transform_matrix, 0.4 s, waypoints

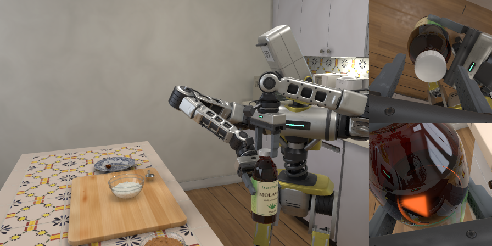R 417 -28 133, 60 61 -52, 71 -71 0, 79. L 412 -31 259, 1 -1 -100, -63 -78 0, 65. Camera 1367 199 568, -86 -46 -22, -47 88 -2
right matrix: 0.365 0.708 0.605 0.417 0.364 -0.707 0.607 -0.028 0.857 -0.002 -0.515 0.133; gripper: 0.079
left matrix: 0.778 -0.629 0.006 0.412 -0.629 -0.778 -0.011 -0.031 0.011 0.005 -1.000 0.259; gripper: 0.065

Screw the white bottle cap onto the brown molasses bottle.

right matrix: 0.380 0.663 0.645 0.427 0.335 -0.749 0.572 -0.061 0.862 -0.002 -0.507 0.139; gripper: 0.069
left matrix: 0.763 -0.627 0.154 0.402 -0.617 -0.779 -0.113 -0.024 0.191 -0.009 -0.981 0.303
